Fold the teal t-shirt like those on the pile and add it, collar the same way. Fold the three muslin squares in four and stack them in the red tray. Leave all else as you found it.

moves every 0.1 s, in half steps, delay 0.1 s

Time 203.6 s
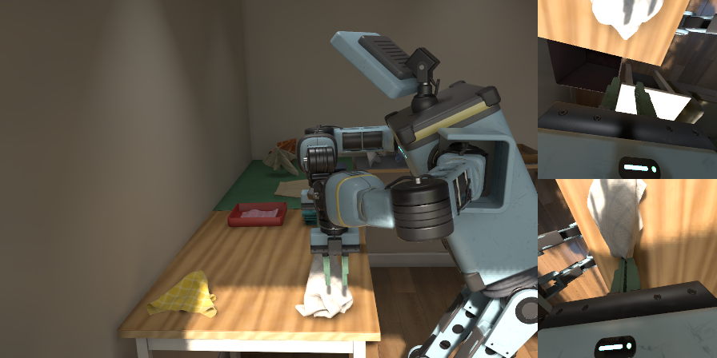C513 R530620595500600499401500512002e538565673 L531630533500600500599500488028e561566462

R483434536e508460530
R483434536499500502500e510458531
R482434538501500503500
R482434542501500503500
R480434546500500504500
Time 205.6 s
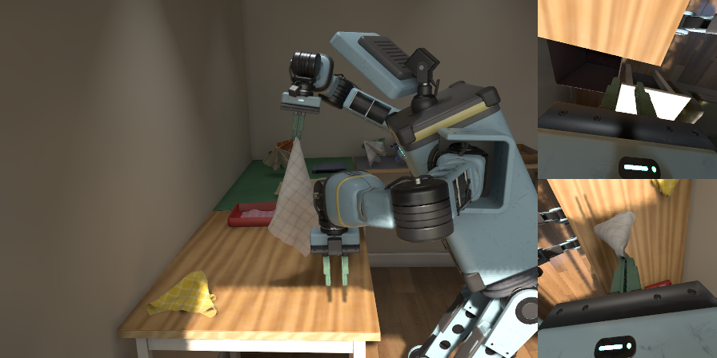C513 R516559628482598501402482512002e555529695 L531630533500600500599500488028e561566462

hold
hold
hold
hold
hold
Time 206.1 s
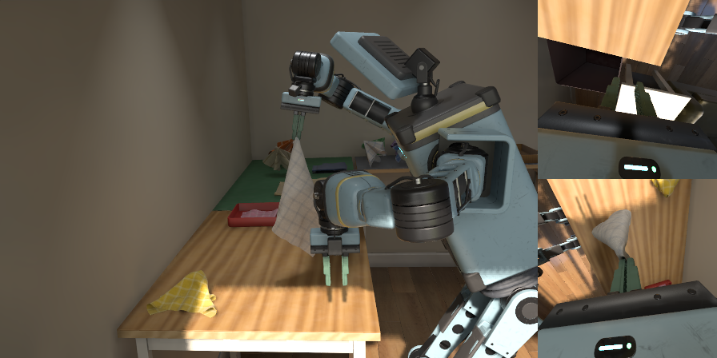C513 R516559628482598501402482512002e555529695 L531630533500600500599500488028e561566462

hold
hold
hold
hold
hold
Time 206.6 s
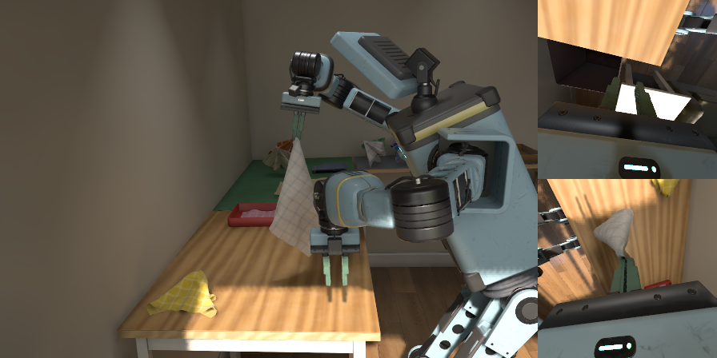C513 R516559628482598501402482512002e554529695 L531630533500600500599500488028e561566462

hold
hold
hold
hold
hold
